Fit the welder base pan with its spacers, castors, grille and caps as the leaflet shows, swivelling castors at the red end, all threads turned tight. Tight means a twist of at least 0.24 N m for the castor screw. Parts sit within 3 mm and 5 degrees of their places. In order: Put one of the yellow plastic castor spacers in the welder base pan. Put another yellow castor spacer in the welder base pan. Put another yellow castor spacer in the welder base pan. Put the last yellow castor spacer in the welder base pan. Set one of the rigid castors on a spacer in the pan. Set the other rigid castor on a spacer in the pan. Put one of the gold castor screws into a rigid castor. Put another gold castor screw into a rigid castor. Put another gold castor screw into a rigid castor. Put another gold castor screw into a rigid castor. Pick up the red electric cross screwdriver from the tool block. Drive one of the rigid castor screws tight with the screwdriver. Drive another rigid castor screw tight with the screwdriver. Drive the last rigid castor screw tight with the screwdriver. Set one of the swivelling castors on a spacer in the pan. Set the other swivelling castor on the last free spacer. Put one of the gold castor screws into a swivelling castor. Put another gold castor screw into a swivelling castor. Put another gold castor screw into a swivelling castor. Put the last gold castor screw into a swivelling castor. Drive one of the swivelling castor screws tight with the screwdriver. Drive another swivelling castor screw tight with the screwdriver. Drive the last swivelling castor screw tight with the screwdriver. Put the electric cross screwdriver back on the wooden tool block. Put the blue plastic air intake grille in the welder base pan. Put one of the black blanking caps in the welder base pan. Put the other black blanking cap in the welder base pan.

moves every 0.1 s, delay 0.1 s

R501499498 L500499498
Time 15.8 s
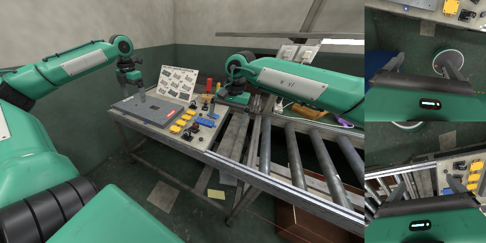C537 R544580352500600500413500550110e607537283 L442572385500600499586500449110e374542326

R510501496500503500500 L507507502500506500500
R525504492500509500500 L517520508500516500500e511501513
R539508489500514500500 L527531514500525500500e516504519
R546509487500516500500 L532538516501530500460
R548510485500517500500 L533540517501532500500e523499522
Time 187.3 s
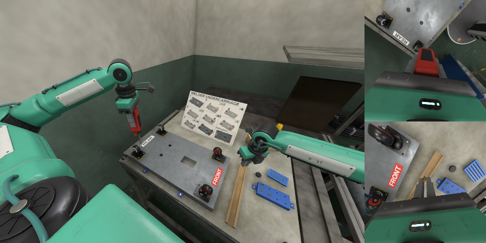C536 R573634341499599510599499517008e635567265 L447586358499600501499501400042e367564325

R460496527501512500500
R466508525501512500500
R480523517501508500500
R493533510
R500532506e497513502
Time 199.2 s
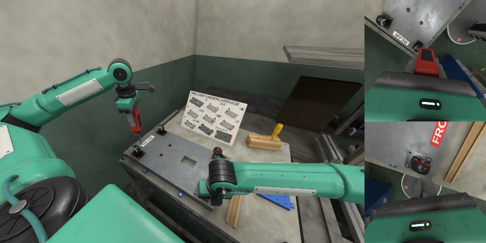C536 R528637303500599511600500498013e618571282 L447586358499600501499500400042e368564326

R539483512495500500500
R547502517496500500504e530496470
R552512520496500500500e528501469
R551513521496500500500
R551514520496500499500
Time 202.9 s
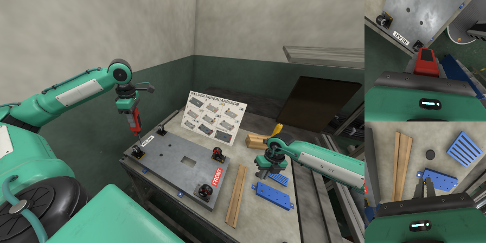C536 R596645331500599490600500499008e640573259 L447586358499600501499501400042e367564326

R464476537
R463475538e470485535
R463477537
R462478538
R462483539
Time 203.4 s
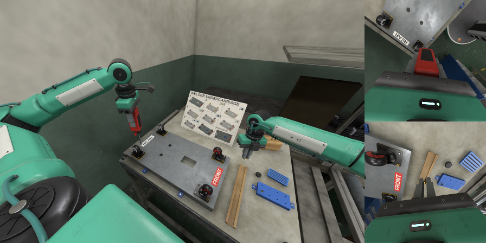C536 R577630349500599489600500499008e624566278 L447586358498600501499501400042e367564325

R461489541
R460497541
R459506540
R465519533500499499500
R472531525
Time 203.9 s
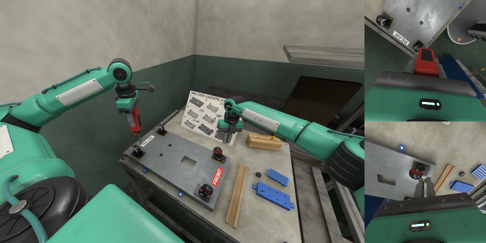C536 R556625369499599489600501499008e599565294 L447586358498600501499501400042e368564325

R485538513
R495539503
R501534497
R501526497
R501514499
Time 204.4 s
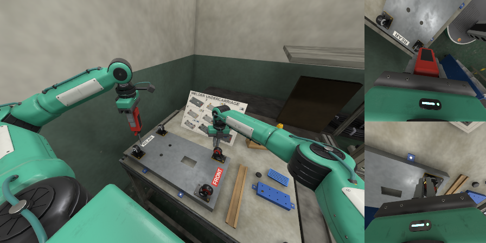C536 R549642374500599489600500499008e587575298 L448586358499600501499500400042e368564326

hold
hold
hold
R500502502
R500504500
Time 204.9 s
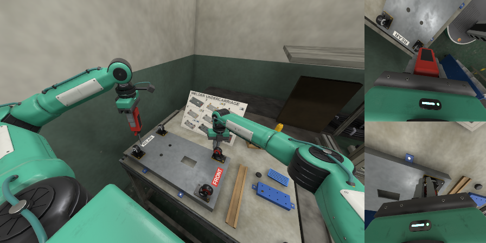C536 R549645374500599489600500499008e588576298 L448586358499600501499501400042e368564325

R499505499
R499506498
R499507498
R500507499
R500507501
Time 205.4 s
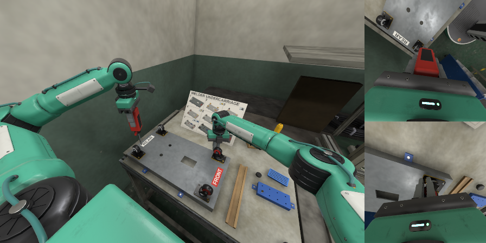C536 R549647372500599489600500499008e588577298 L448586358499600501499501400042e368564325

R500507502
R500508502
R500508501
R499508501
R499507501
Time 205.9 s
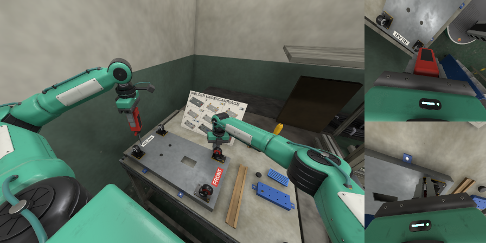C536 R549650372500599489600500499008e588579298 L448586358499600501499501400042e368564325

R500501501
hold
hold
hold
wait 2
R499501502500500500510
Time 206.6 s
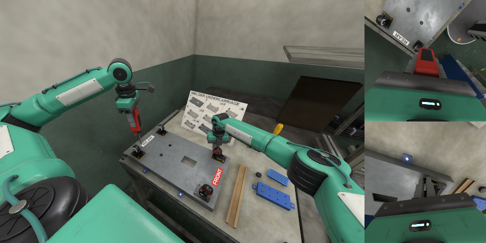C536 R549651372500599489600500499008e588579297 L448586358499600500499500400042e368564325

R499501502500500500505
hold
R500494502
R500483504
R500471506
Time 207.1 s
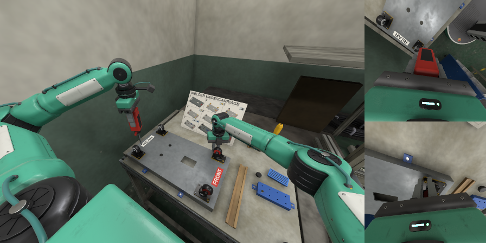C536 R549649373500599489600500499013e588579297 L448586358499600501499500400042e368564325

R500463507
R506461500
R516463488
R527474473
R533486463500501501504
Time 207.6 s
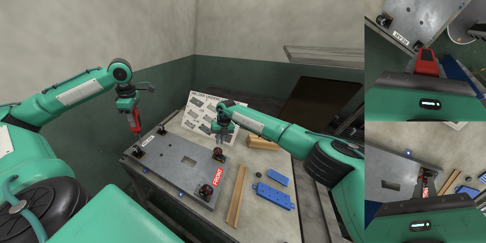C536 R554630370501599489600499499013e594569296 L448586358499600500499500400042e368564325

R536499459
R536507458499500500500
R535515458
R534520459
R534525460
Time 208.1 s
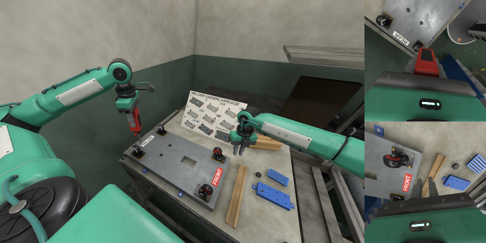C536 R572631349500600490600500499017e620566281 L447586358499600500499500400042e368564325

R534527461
R533527461
R533527461
R530525464
R527522468
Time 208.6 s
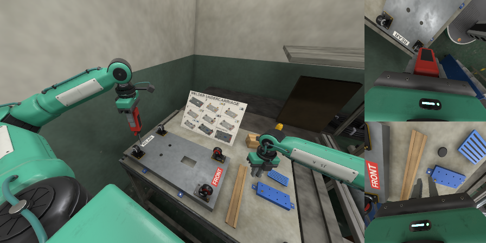C536 R589644328500599490600500499017e638571262 L447586358499600500499500400042e367564325

R518515479
R507508492
hold
R499501502
hold
